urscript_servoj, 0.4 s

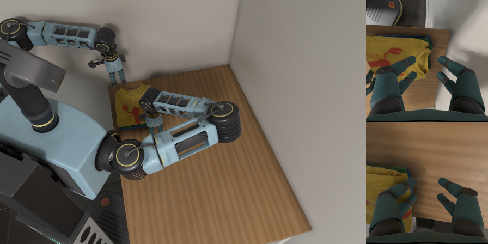R joints 103 49 -120 132 -103 64 44, 362 -134 56, 11 9 -99, -75 -64 -14, 42, tips 19 -29 131, 19 29 131, -19 29 131, -19 -29 131. L joints 102 30 -97 104 -90 87 113, 471 80 170, 16 6 -99, 76 64 16, 41, tips 19 29 131, 19 -29 131, -19 -29 131, -19 29 131. Torso joints 667. Base. Camera -197 -494 1033, 53 22 -82, 39 -92 1
servoj([1.7999, 0.8611, -2.0988, 2.2985, -1.8052, 1.1102, 0.7593]) # right
rq_move(159) # right
set_thumb([0.019, -0.029, 0.131]) # right
set_index([0.019, 0.029, 0.131]) # right
set_middle([-0.019, 0.029, 0.131]) # right
set_ring([-0.019, -0.029, 0.131]) # right
servoj([1.7779, 0.5244, -1.6978, 1.8119, -1.5737, 1.5160, 1.9762]) # left
rq_move(161) # left
set_thumb([0.019, 0.029, 0.131]) # left
set_index([0.019, -0.029, 0.131]) # left
set_middle([-0.019, -0.029, 0.131]) # left
set_ring([-0.019, 0.029, 0.131]) # left
set_torso([0.667])
set_base([0.000, 0.000, 0.0000])

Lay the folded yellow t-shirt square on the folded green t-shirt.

servoj([1.8098, 0.9023, -2.1089, 2.3368, -1.8166, 1.1190, 0.7561]) # right
set_index([0.019, 0.030, 0.131]) # right
servoj([1.7853, 0.5338, -1.6743, 1.7994, -1.5343, 1.5288, 1.9549]) # left
rq_move(160) # left
set_thumb([0.019, 0.029, 0.132]) # left
set_middle([-0.019, -0.030, 0.131]) # left
set_base([0.000, 0.000, 0.0002])
